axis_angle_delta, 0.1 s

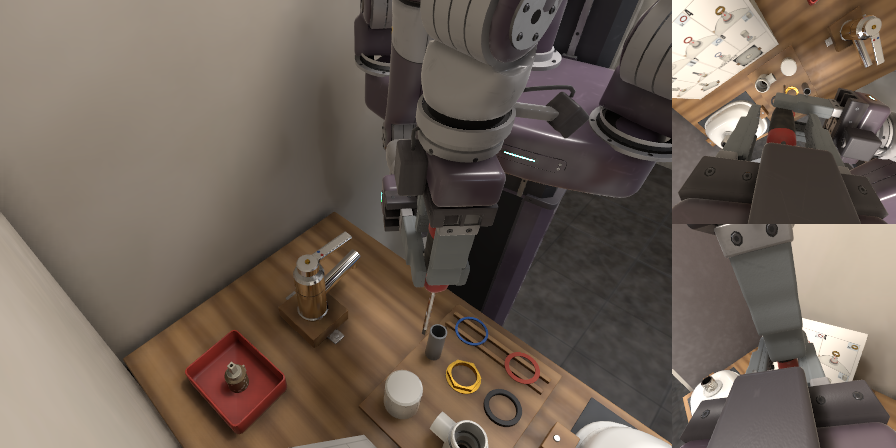R 401 78 373, 78 62 -6, 62 -78 -2, 31. L 402 70 406, 1 0 -100, -78 -62 -1, 58. Base. Camera 681 169 725, -55 -44 -71, -60 80 -3

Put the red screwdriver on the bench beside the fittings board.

right position: 0.0 0.0 0.0; gripper: 0.0
left position: 0.0 0.0 3.0; rotation: -0.29 -0.96 0.01 1.6
base: 0.0 0.0 0.0
